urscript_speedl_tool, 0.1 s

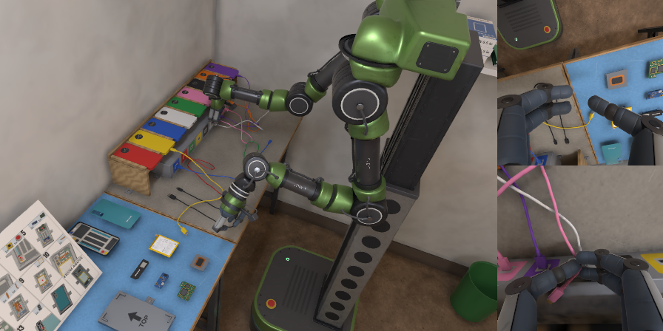R -53 1004 1364, -6 100 6, -37 4 -93, 0, tips 0 -8 132, 12 4 132, -12 5 133. L 22 941 726, -7 100 2, -66 -3 -75, 18, tips 0 18 129, 12 -17 131, -12 -17 131. Base. Camera 1063, 6 68 73, 100 -9 0

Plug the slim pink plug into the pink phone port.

speedl(in_tool([0.000, 0.000, 0.000, 0.00, 0.00, 0.00]), a=5) # right
rq_move(255) # right
set_thumb([0.000, 0.013, -0.008]) # right
set_index([0.000, -0.014, -0.003]) # right
set_middle([0.000, -0.013, -0.008]) # right
speedl(in_tool([0.000, 0.000, 0.000, 0.00, 0.00, 0.00]), a=5) # left
rq_move(218) # left
set_thumb([0.000, 0.000, 0.000]) # left
set_index([0.000, 0.000, 0.000]) # left
set_middle([0.000, 0.000, 0.000]) # left
set_base([0.000, 0.000, 0.00])
